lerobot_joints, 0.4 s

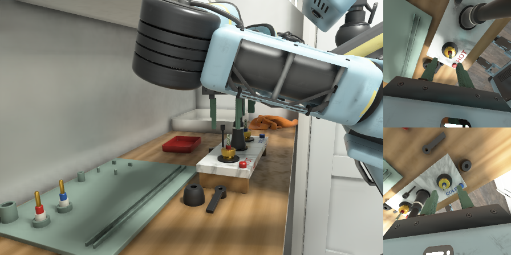R joints 149 34 -96 118 115 -89 100, 400 -113 156, 0 -2 -100, -31 -95 2, 46. L joints 138 34 -84 120 -70 97 -162, 391 111 157, 1 1 -100, -94 -34 -1, 46. Torso joints 358. Base. Camera 179 714 287, 44 -87 -21, -89 -44 -3
{"right_j1.pos": 148.6, "right_j2.pos": 33.6, "right_j3.pos": -96.3, "right_j4.pos": 117.9, "right_j5.pos": 115.1, "right_j6.pos": -88.6, "right_j7.pos": 100.5, "right_grip.pos": 42, "left_j1.pos": 138.1, "left_j2.pos": 33.8, "left_j3.pos": -83.6, "left_j4.pos": 119.9, "left_j5.pos": -69.6, "left_j6.pos": 96.9, "left_j7.pos": -162.2, "left_grip.pos": 42, "t1.pos": 357.9, "forward.pos": 0.0, "left.pos": 0.0, "turn_left.pos": 0.0}

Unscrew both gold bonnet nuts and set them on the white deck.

{"right_j1.pos": 149.2, "right_j2.pos": 31.9, "right_j3.pos": -96.8, "right_j4.pos": 117.1, "right_j5.pos": 115.7, "right_j6.pos": -87.5, "right_j7.pos": 109.6, "right_grip.pos": 42, "left_j1.pos": 137.5, "left_j2.pos": 31.8, "left_j3.pos": -82.7, "left_j4.pos": 119.5, "left_j5.pos": -69.8, "left_j6.pos": 97.2, "left_j7.pos": -166.3, "left_grip.pos": 42, "t1.pos": 357.8, "forward.pos": 0.0, "left.pos": 0.1, "turn_left.pos": 0.0}
